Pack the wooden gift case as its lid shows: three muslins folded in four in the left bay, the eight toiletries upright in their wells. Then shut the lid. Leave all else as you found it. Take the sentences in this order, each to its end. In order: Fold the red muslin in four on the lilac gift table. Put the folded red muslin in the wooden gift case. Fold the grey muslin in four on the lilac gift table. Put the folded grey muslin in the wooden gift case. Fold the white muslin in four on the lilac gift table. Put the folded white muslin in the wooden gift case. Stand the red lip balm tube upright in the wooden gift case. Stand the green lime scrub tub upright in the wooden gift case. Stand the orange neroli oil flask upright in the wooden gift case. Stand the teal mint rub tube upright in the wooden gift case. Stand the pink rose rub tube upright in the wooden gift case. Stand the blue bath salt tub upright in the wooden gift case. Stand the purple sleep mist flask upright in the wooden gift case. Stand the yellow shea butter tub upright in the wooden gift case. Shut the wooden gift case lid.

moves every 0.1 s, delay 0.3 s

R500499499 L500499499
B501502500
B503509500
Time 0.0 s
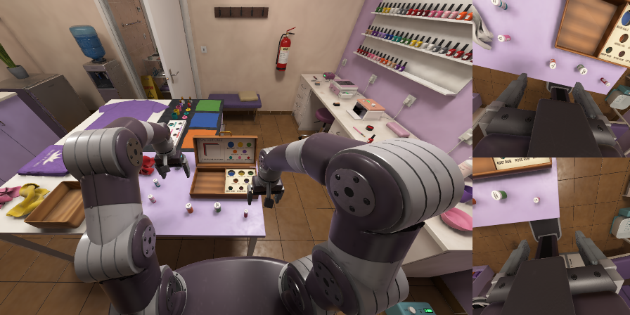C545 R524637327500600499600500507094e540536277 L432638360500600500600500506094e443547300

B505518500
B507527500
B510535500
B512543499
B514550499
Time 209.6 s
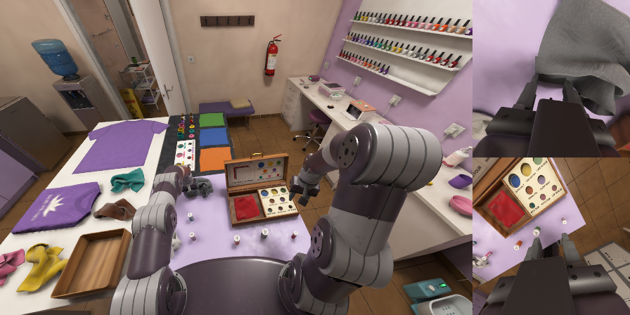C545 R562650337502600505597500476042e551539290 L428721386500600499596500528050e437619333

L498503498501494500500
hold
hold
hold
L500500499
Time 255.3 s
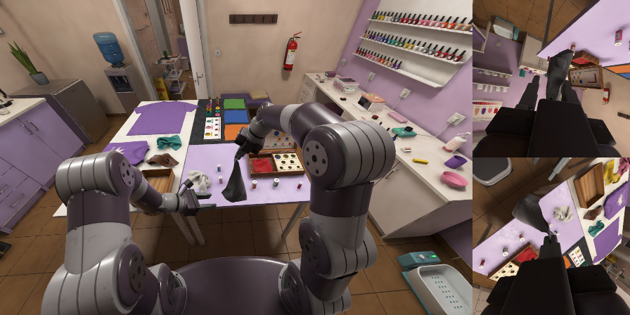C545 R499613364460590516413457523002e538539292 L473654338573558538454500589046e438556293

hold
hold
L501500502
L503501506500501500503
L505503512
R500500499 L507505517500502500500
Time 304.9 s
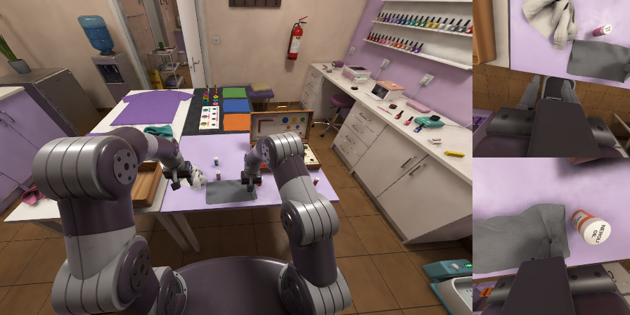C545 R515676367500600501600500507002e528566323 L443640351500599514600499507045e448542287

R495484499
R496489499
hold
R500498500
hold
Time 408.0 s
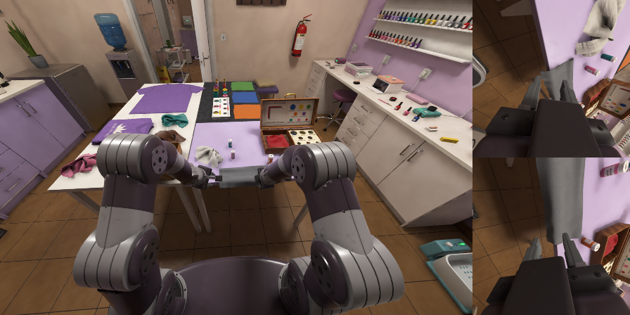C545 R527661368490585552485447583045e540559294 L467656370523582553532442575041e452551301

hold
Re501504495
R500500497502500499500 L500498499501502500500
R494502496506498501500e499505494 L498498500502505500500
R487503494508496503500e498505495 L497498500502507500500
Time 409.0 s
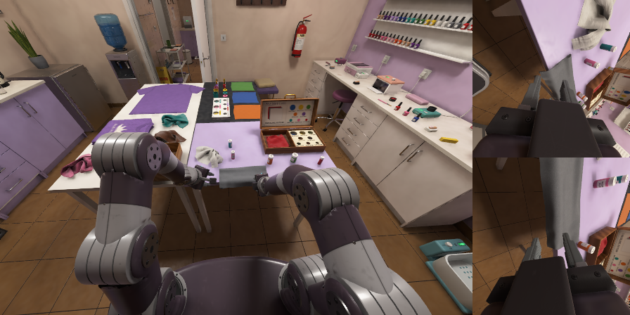C545 R521665365485575564483434573048e539565290 L465656370532579553540438568041e448552303

R483506495515498504500e488517512 L496498500503508498500
R483506495515498504503e486520515 L496498500503508498500
R484507495515498505500e484524516 L497498500502508498500
R484506496515498505500e484526517 L498498500502508498500
R485506497515498504500e482529517 L498498500503508497500
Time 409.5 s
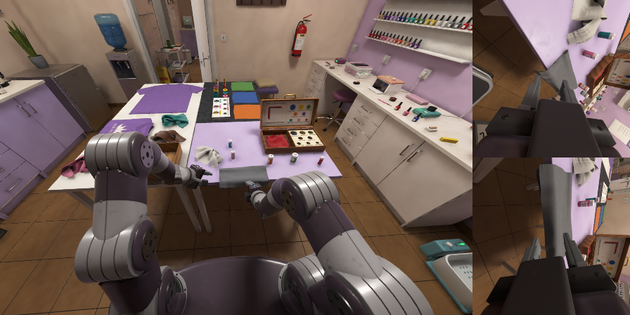C545 R512668363477556580485417554049e533572295 L463655371542575551547434558041e443553305

R486506498515499504500 L498498500502508497500
R487507499515500505500e481536513 L498498500499508496500
R489507499515501505503e479538514 L499498500496508495500
R489508500515501504500 L499500500495508495500
R489508501515501504500e482541507 L499500501495508495500e495505507
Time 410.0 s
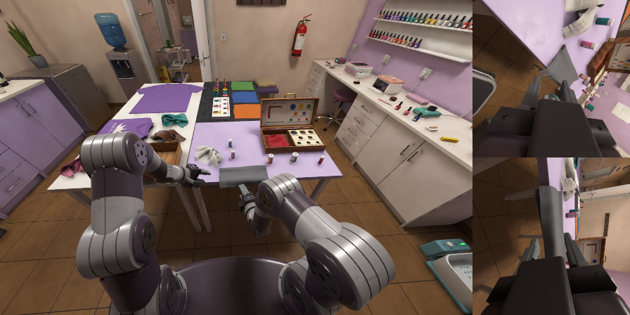C545 R503672362472527592493404526051e523588303 L461653371554571545552429548041e438555307

R490509501515501504500 L499499501495508495500
R491509502515502504500 L499499501494509494500
R492509503514502504500 L499499500495508495500
R492509503513501504500 L499499500496507496500
R495507501510501503500 L500499501497506496500
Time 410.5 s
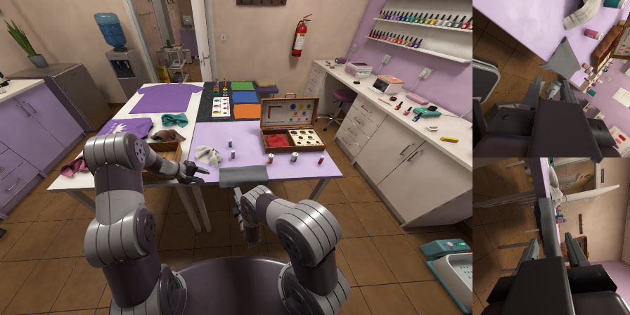C545 R498676363473500596500400500054e514610306 L461653372566569530553429547041e434560313

R498504501506501502500 L501499500497504497500
R499502500503500501500 L501499499
hold
hold
hold
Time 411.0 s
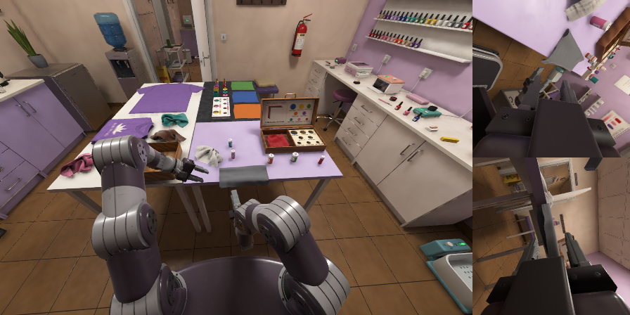C545 R495680364475481595505402481054e512624306 L460653372573566518553429546041e432565316

hold
hold
R501499500 L502499500
R502499500
L502499500
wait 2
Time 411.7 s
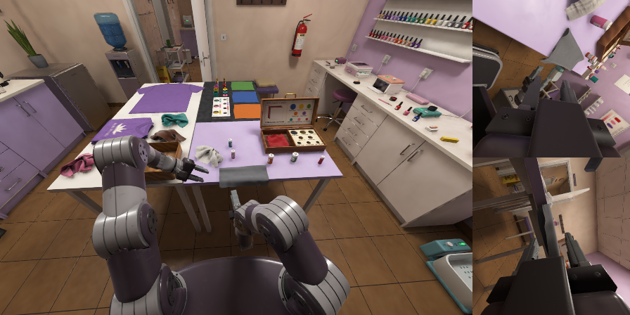C545 R495680365475481595505402481054e512624306 L460653372573566518553429546041e432565317

hold
R500499500
R499499501500501500500
R498499502500501500505
R498498503500502500500
R497498504
R497499504500501500503
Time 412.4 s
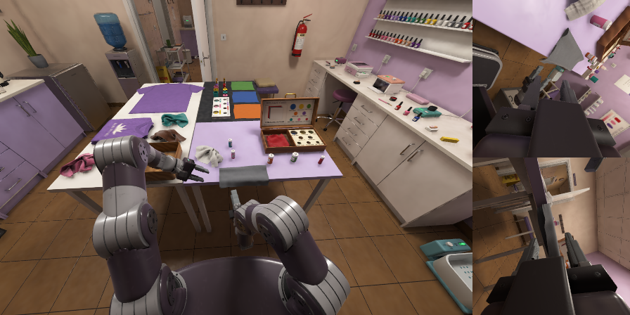C545 R494680365476481595505402481054e511623306 L461653372573566518553429546041e432565317

R498499503500502500500
R499498504
R499499504500502500500
R498499504
R498499504500502500500
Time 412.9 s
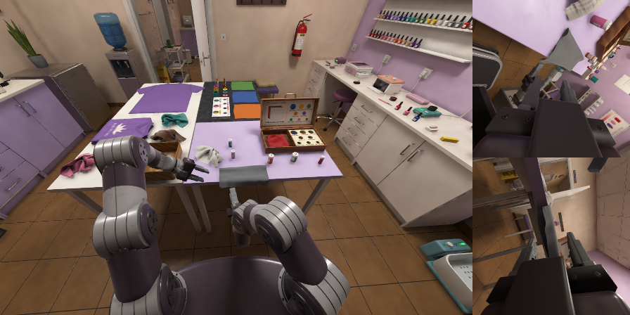C545 R493679368479481596505402481062e510623306 L461653372573566518553429546041e432565317

R499498505500502500503
R500498505
R500498505
R500499504500501500500
R500499504
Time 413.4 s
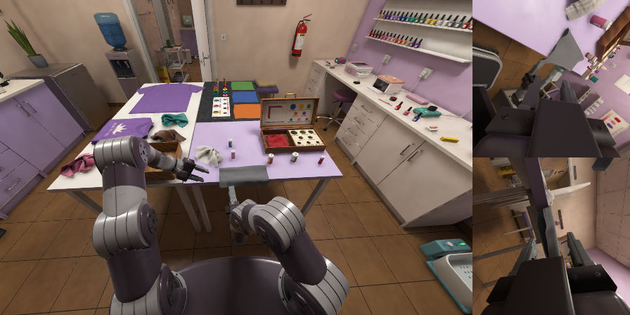C545 R492679371482481596504402481065e509623306 L461653372573566518553429546041e432565317

R500498505
R500498505
R500499505
R500499505
R500499505
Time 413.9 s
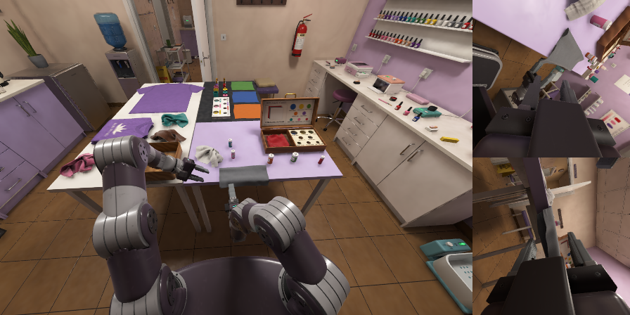C545 R491679374483481597504402481065e509623308 L461653372573566518553429546041e432565317

R500499504
R500499504
R500499505
R500498505
R500498505
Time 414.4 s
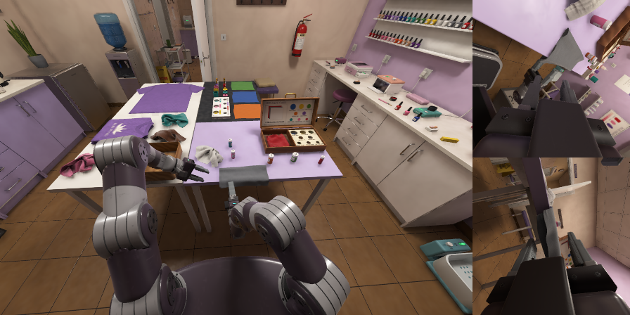C545 R491679377483481597503402481065e510624309 L461653372573566518553429546041e432565317

R500498505
R500499504
R500498504
R500497503
R500495501
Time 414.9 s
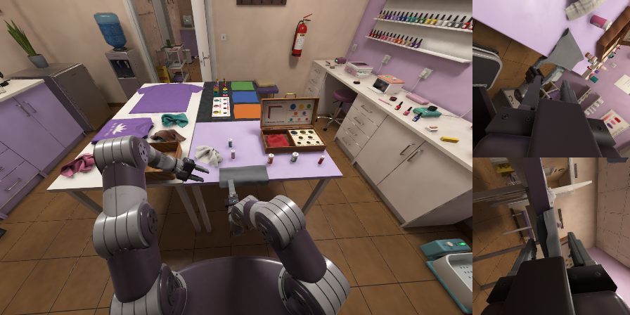C545 R490678380483481597504402481065e510624310 L461653372573566518553429546041e432565316

R501494499
R501494498
R501495497500500500497
R501497496
R501499495
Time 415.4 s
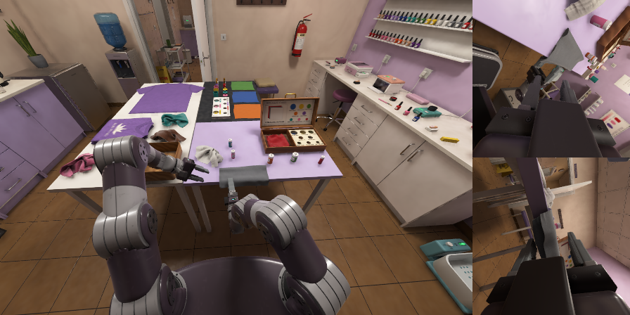C545 R490676381483481597503402481065e510622311 L461653372573566518553429546041e432565317

R501499494
R501499494
R501499494
R501499493
R501499494500500500494
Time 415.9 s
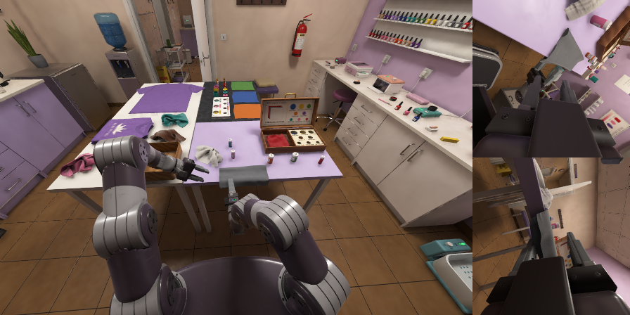C545 R490676378483481597503402481062e510621310 L461653372573566518553429546041e432565317

R501499495
R501498495500500500495
R500497495
R500497497500500500492
hold
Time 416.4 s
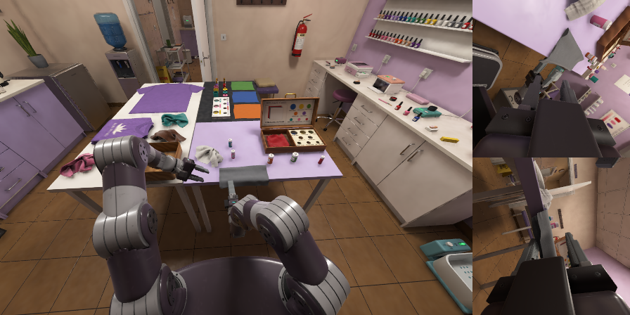C545 R490676376483481597503402482051e509620308 L461653372573566518553429546041e432565317

R501498502500500500491
R501498504
R500498504501500500494
R500498503
R501498502500500500494
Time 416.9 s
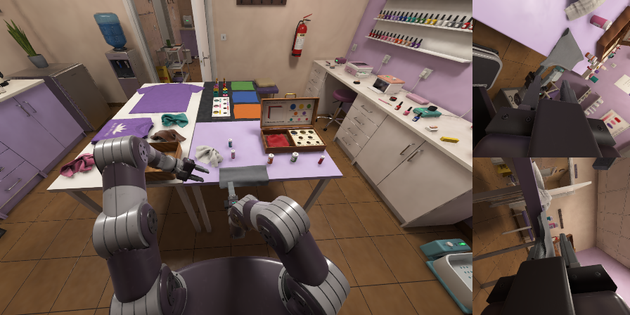C545 R490675376483482597503402482034e509619309 L461653372573566518553429546041e432565317

hold
R500498500
hold
hold
R501499499500500500478
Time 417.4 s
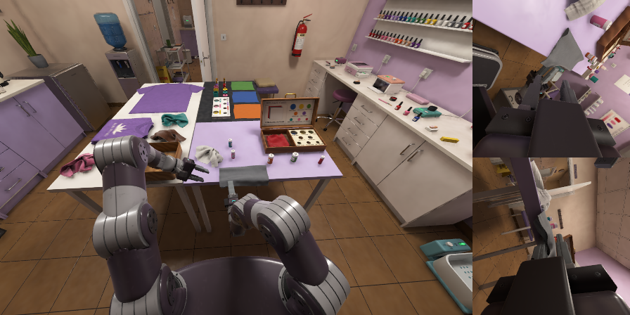C545 R490674377483481597503402481022e509619309 L461653372573566518553429546041e432565317

hold
hold
hold
hold
hold
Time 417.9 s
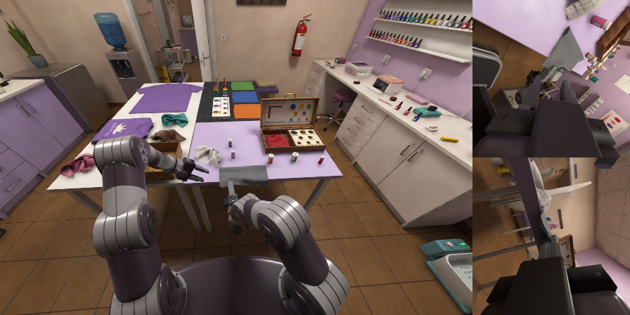C545 R490674377483481597503402482002e509619309 L461653372573566518553429546041e432565317

R501498498499500500500 L501499498
R501496497497500500500 L501500498
R501495495495499500500 L502501498
R501494493493499499500 L502502498
R501492493492499499500 L503502498
R501492493492499499500 L503502498
R501493494492499498500 L503502498
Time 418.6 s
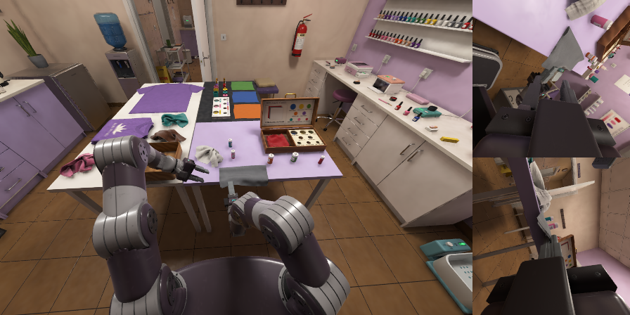C545 R490673376482487597503401488002e509612308 L461654372573566518553429546041e432565317

R501493494492498498500 L502502498
R501492494492498498500 L503502498501500500500
R501492494491498498500 L503501498
R501492494491498498500 L503501498
R501492494492498498500 L503502498
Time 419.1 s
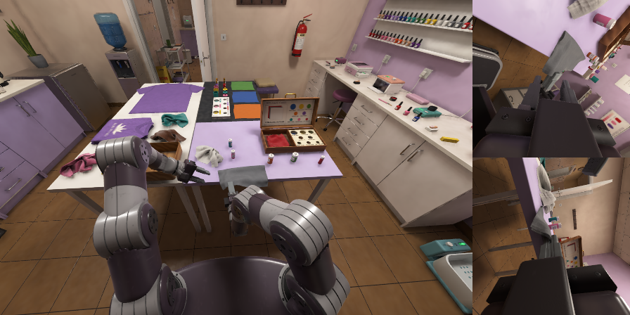C545 R491669372479503598499400503002e511599305 L462656371573566518553429546041e433566317

R501492494492498498500 L503502498
R501493495492499498500 L503501498
R501493495492499498500 L503501498
R501493495492498499500 L503501499
R502494496494498499500
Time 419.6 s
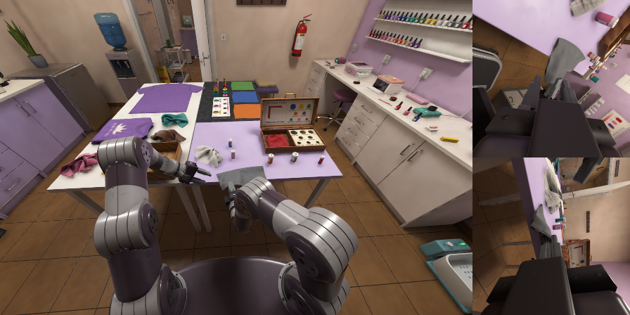C545 R491665369476521595494402521002e514586302 L463657371573566518553428546041e433566317

R502496498497499499500 L502499499
R501498499 L501499499
R500499499499500500500
hold
R501499499
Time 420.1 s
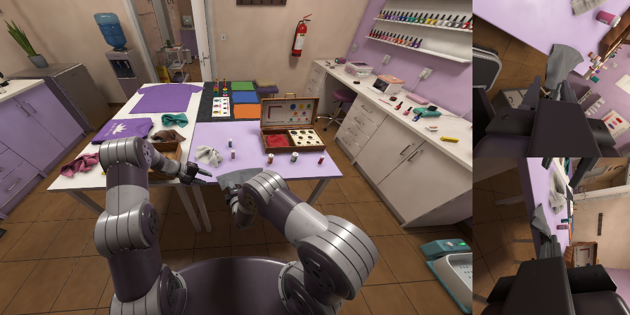C545 R491663367474530592492405529002e516579301 L464658371573566518553428546041e433566318

L501499499500500501503
L501501499500500500500
L501502498501500498500
L501504498501499498500
L501504498501499498500
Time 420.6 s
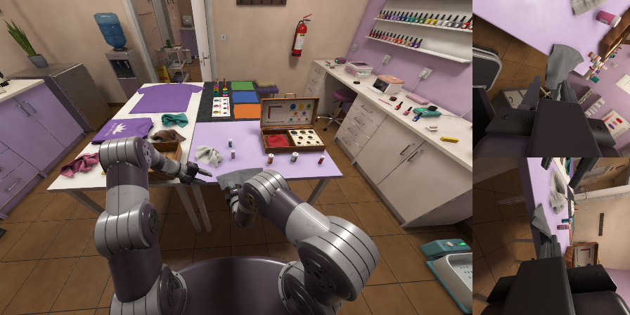C545 R491663367474531591492405530002e517579301 L464658371573566518553429546044e433566318

L502504499502500497500
L502504499502500497500
L501504499501499498500
L501504498501500498500
L502504498502500497500
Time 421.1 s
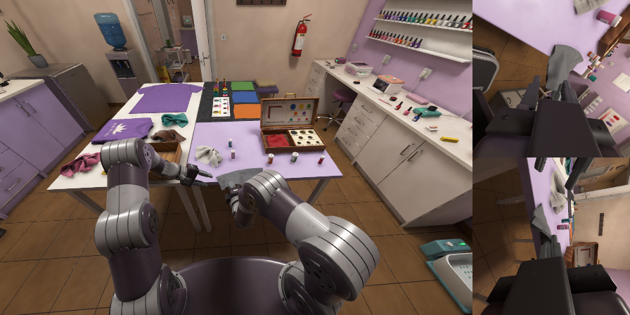C545 R491663367474531591492405530002e517579301 L465660370576562520549425544044e432569319

L502504498502500497500
L502504499501500498500
L502504499501500497500
L502504499502499497500
L502503499502499497500
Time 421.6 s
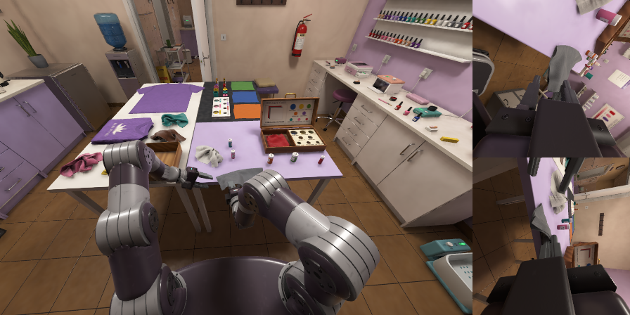C545 R491663367474531591492405530002e517579301 L465663370579558522546422542044e431573321

L502503499502500497500
L502504499502500497500
L502504499502500497500
L503503499502500497500
L503503499502499496500
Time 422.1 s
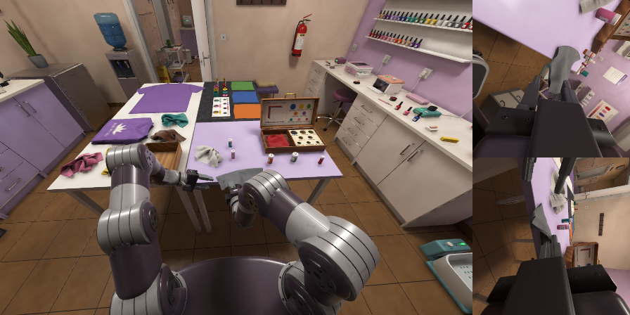C545 R491663367474531591492405530002e517579301 L466666370582552524540418540044e429577322

L503503499502499496500
L503503500502500496500
L504503500502500496503
L505503499502500496500
L505502499502500496500
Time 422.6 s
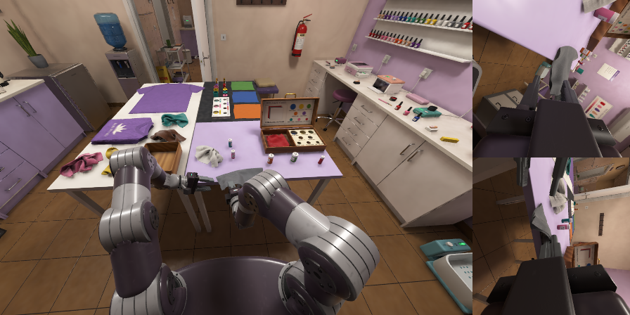C545 R491663367474531591492405530002e517579301 L467668370585545527534413537044e428581324

L505501500502499497500
L506500501
L506500501500500499500
L506501501
L505501501
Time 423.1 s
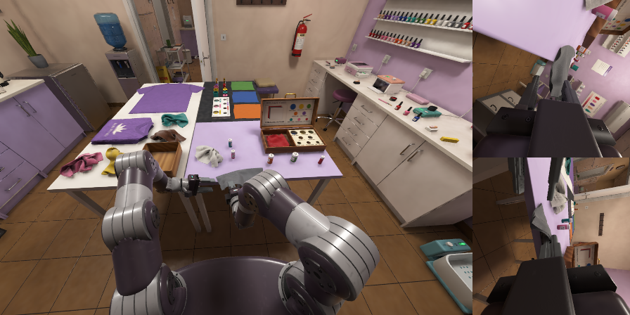C545 R491663367474531591492405530002e517579301 L470670370588539529529410534047e428585325

L505500501
L506500501
L506500501
L506500501
L506499501
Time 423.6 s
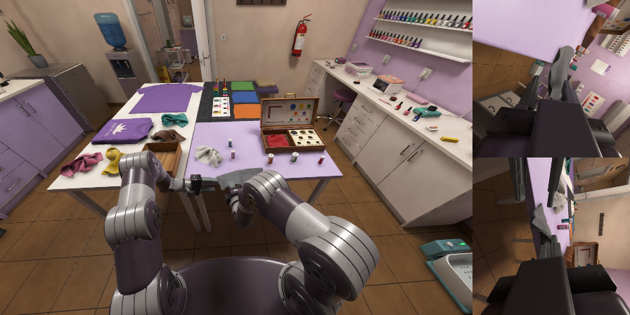C545 R491663367474531592492405530002e517579301 L473670371588538528528410534047e430586326

L506499501
L505500501
L505500502
L506499502
L506499501
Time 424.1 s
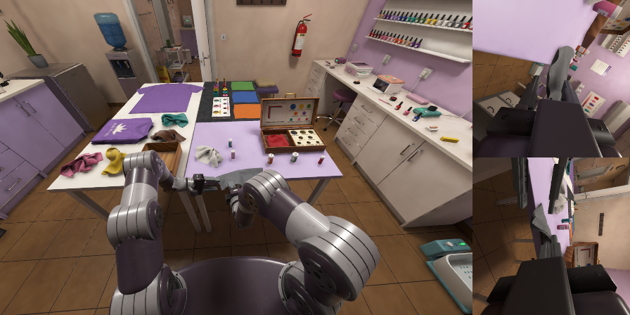C545 R491663367474531592492405530002e517579301 L476671372588538528528410534047e432587327

L506499501
L505499502
L505499502
L506499501
L506499501
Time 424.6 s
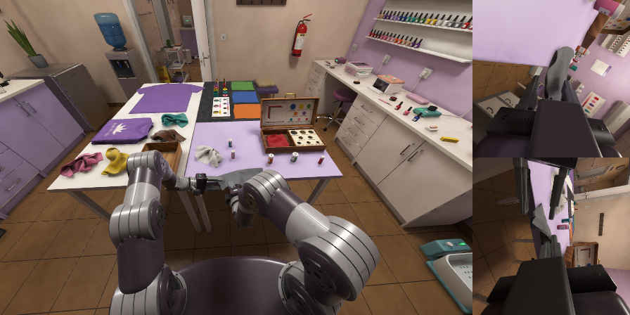C545 R491663367474531592492405530002e517579301 L478671374588538528528410534047e434587328

L505499502
L505499502
L505500501
hold
hold
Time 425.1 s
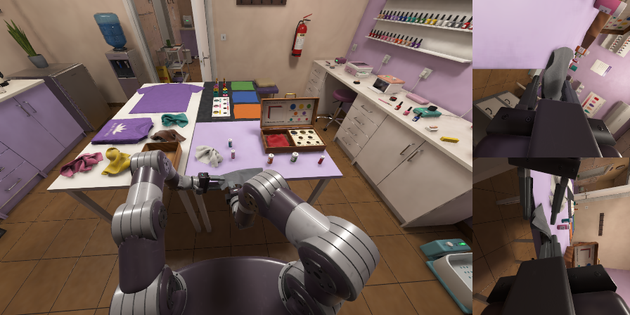C545 R491663367474531592492405530002e516579301 L481671375588538528528410534047e436587328

L501499499500500500460
L501499499500500500460
L501499499500500500460
L500499499500500500494
hold
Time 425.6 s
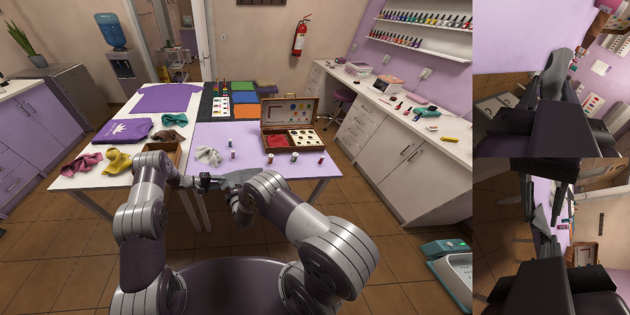C545 R491663367474531592492405530002e517579301 L482671375588538528528410534026e437587329

hold
hold
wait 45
R500499499501500500510
R500500499501500500522
R501501498
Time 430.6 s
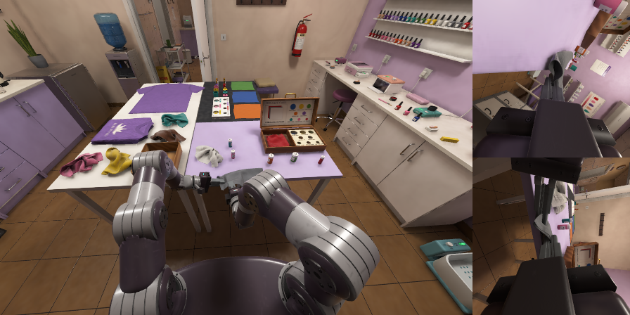C545 R491663367474531591491405530002e516579301 L482671375588538528528410534003e436587329

R502500496499500500500
R503498488498500500500
R504494479497499500503 L501498500
R506491473497499499500
R508490473497499499500 L500497499501500501500
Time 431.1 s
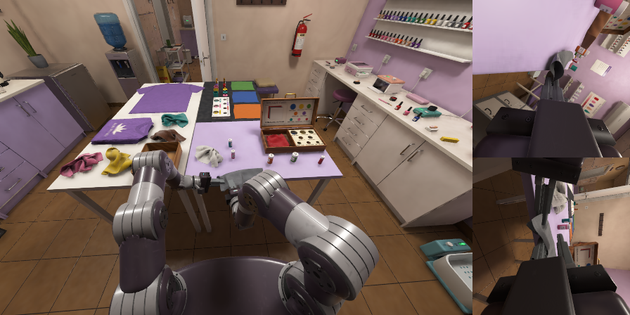C545 R492663365474532591491405531024e516578299 L482671375588538528528410535002e436587328

R509491479497500499500 L500497499501500502500
R510492485495501499504 L501497500500500503500
R517493492493502498500 L502496502500501504500
R526495495492503498503e514479500 L504494503501501505500e502495499
R533495497491504498500 L506493504501501507500
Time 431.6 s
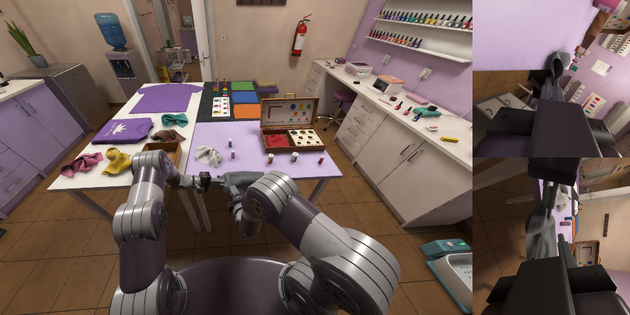C545 R496659353474539588489408538031e520569292 L482670376587540528530411534002e437586328

R537495499491504498500 L507491506501501507500
R539495500491504498500 L507491506501501507500
R539495501491504498505 L506491506501501507500
R537495502491504498500 L505491505501501506500
R534495503492505498500 L505492505501501506500
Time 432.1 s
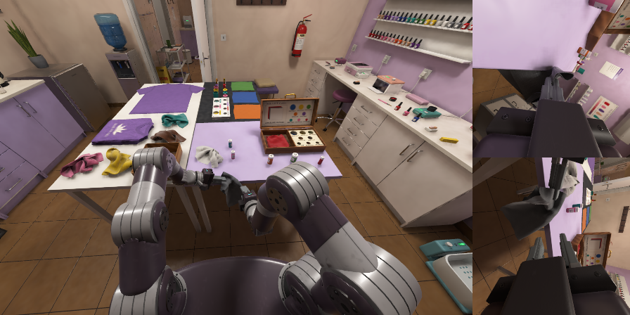C545 R512658352481553583489415552034e531559291 L484668378583549527540414532002e441580327

R532496504492506498500 L505493504501501507500
R531496506493506499504 L504493504502501507500
R530495507493507499500 L504493504501501506500
R529496507493507499503 L504494504501501506500
R527497508493506499500 L504493504501501506500
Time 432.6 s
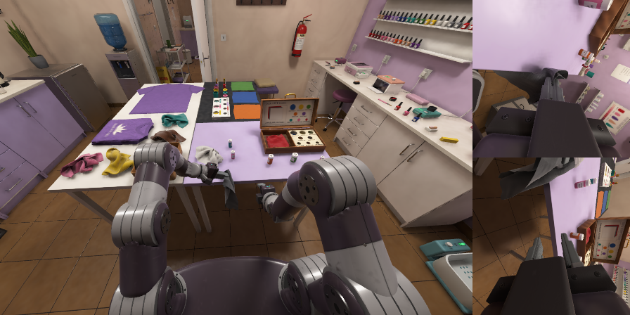C545 R530656354489566574491425566043e541552288 L487664382577558527551419530002e446575324

R525497509494505499500 L504493503501501506500
R520497507496505499500 L502495502501501505500
R513498504497503499500 L501497501
R506498501 L501498500500500501500
hold
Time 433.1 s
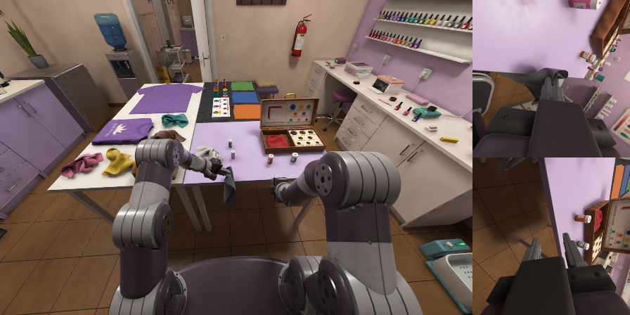C545 R545654359497575566498434575046e546549289 L489661384570566526560425527002e449571323

hold
hold
hold
hold
R498499499 L499499499
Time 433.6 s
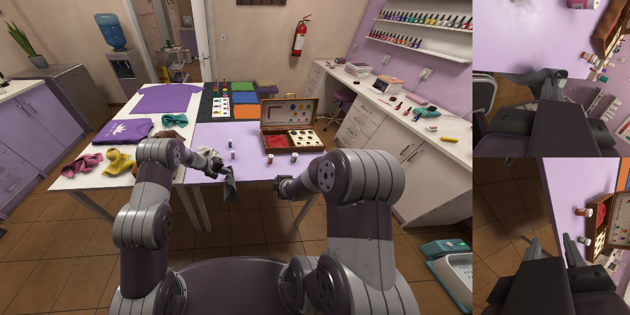C545 R547654359499576565499435576046e546549289 L490660384569567526562426527002e450570323

hold
L499499498
hold
hold
hold
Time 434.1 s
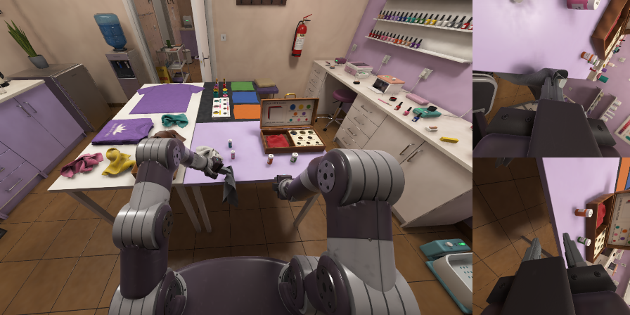C545 R547654359499576565499435576046e546549289 L489660384569567526562426527002e449570323

hold
hold
hold
L500500500
R500497499
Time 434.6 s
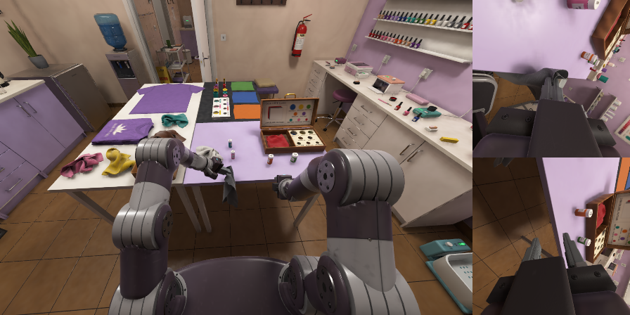C545 R547654359499576565499435576046e546549289 L489660384569567526562426527002e449570322

R500495499e500496501 Le500499502
R500492499e500493502 Le500497503
R500490499e500491502 Le500497504
R500489499e500490501 Le500497505
R500487499e500488501 Le500497505
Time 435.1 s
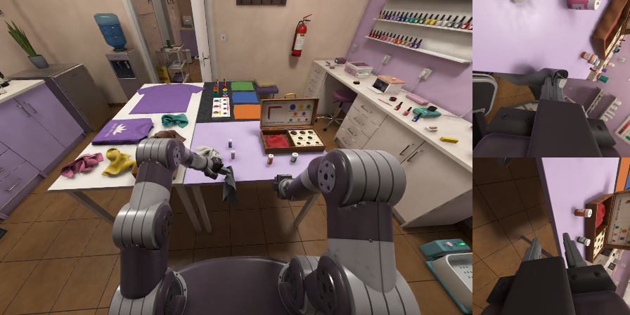C545 R547654359499576565499435576046e546548289 L489662384569567526562426527002e449571323

R500485499e500486501 Le500496505
R499483499e500484501 Le500496506
R499481499e500483501 Le500496506
R500480499e500483499 L499501498e500497506
R500479499e500483497 Le500497506
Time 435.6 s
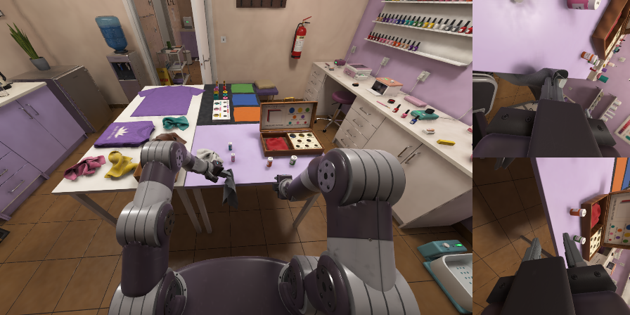C545 R547653359499576565499435576046e546548288 L489668384569567526562426527002e449576326

R500480499e500483498 L500499499e500496505
R500482499e500484500 Le500497505
R500484499e500485501 Le500497504
R500485499e500486501 Le500497504
R500485499e500487501 Le500497504
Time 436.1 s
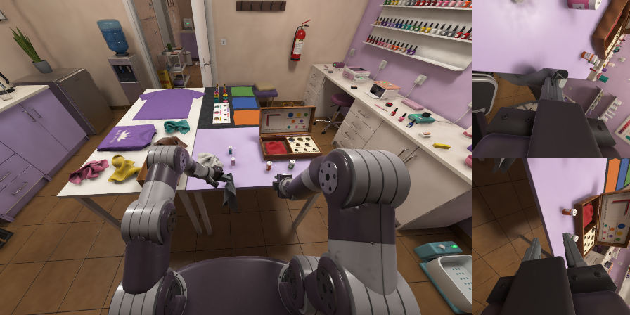C545 R547652359499576565499435576046e546548287 L489679384569567526562426527002e449583329

R500486500e500486502 Le499497504
R500485499e500486501 Le499497504
R500484499e500485500 Le499498503
R500486499e500487501 Le499498503
R499488499e500488502 Le499498503
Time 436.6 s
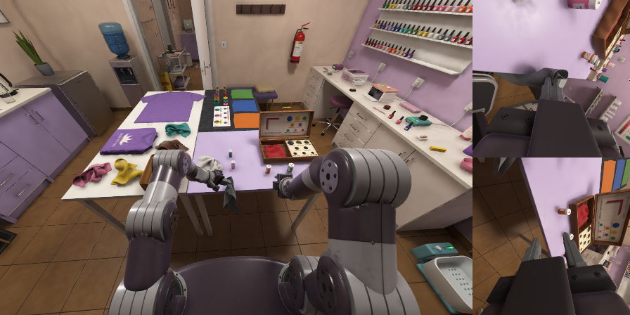C545 R547652359499576565499435576046e546547287 L489686384569567526562426527002e449589331

R499487499e500487501 Le499498502
R500487499e500488500 Le500498502
R500488499e500489500 Le499498502
R500489499e500490501 Le499499501
R500490499e500491501 L500498499e499499501
